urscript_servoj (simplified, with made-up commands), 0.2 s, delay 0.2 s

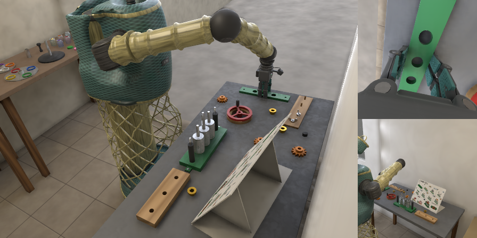R joints 106 -12 56 88 -69 -55 -93, 612 313 21, 1 0 -100, 2 -100 0, 50. Torso joints 646. Base. Camera 982 -1028 862, -47 65 -59, 85 52 -10
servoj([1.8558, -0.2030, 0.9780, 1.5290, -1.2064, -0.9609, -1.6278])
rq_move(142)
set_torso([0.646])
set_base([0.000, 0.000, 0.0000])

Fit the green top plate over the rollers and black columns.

servoj([1.9411, -0.1366, 1.0000, 1.6284, -1.1734, -0.9689, -1.5359])
rq_move(164)
